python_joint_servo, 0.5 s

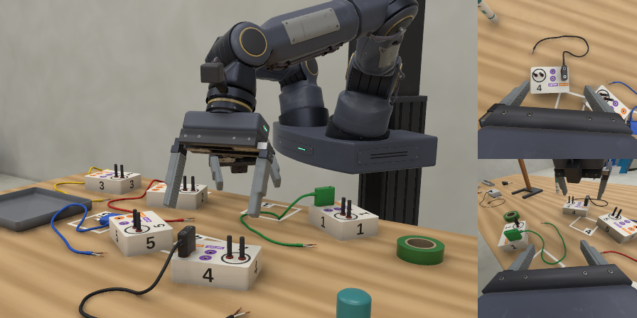R joints -29 93 36 52 15 7 102, 483 432 62, 17 89 -42, 98 -19 0, 92. L joints 49 54 40 54 108 -52 43, 609 616 86, 33 36 -87, 73 -68 -1, 110. Torso joints 493. Camera 785 1186 263, -35 -92 -20, -94 35 0
right.servo_j([-0.507, 1.629, 0.625, 0.903, 0.255, 0.119, 1.781])
right.gripper.move(0.092)
left.servo_j([0.856, 0.941, 0.696, 0.943, 1.886, -0.915, 0.747])
left.gripper.move(0.110)
torso.move(0.493)

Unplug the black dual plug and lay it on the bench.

left.servo_j([0.851, 0.944, 0.665, 0.914, 1.875, -0.933, 0.833])
